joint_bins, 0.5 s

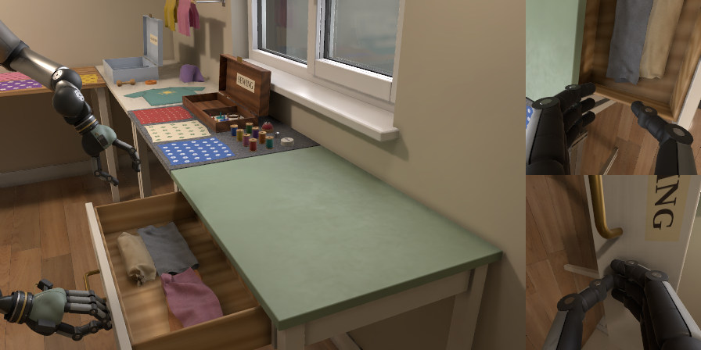R joints -23 38 -71 90 67 -6 38, 254 -231 662, 87 0 -50, 50 0 87, 0, tips 0 -8 145, 23 6 146, 0 6 147, -23 3 146. L joints 21 60 -64 133 -35 -58 116, 384 164 822, 47 -18 -87, -88 -10 -46, 49, tips 0 34 145, 23 -33 146, 0 -33 147, -23 -33 147. Torso joints 776. Base. Camera 238 -1102 1327, 37 84 -39, 91 -41 -1

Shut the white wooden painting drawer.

139 129 135 130 115 118 127 0 128 127 128 128 128 128 128 128 128 128 128 128 128 128 128 128 128 128 128 102 128 128 128 128 128 128 128 128 128 128 128 128 128 128 128 128
